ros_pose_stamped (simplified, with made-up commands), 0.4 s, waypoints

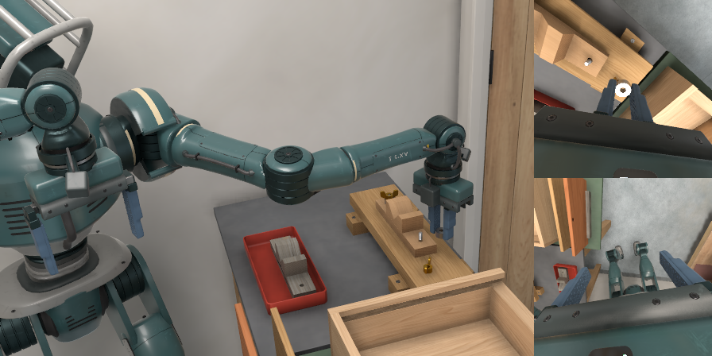R 416 -26 427, 0 0 -100, 0 -100 0, 110. L 423 636 152, 0 1 -100, 100 1 0, 23. Base. Camera 1158 -198 882, -75 46 -47, 56 82 -11
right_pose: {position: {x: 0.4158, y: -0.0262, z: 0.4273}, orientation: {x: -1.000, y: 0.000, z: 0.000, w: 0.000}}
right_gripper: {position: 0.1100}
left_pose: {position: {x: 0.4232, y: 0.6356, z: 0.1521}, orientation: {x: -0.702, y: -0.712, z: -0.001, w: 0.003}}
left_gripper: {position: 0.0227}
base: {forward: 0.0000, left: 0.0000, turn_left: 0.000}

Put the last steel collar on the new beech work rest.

right_pose: {position: {x: 0.4157, y: -0.0262, z: 0.4271}, orientation: {x: -1.000, y: 0.000, z: 0.000, w: 0.000}}
left_pose: {position: {x: 0.3570, y: 0.6455, z: 0.1555}, orientation: {x: -0.550, y: -0.835, z: -0.001, w: 0.001}}
left_gripper: {position: 0.0000}
base: {forward: 0.0001, left: -0.0001, turn_left: 0.000}
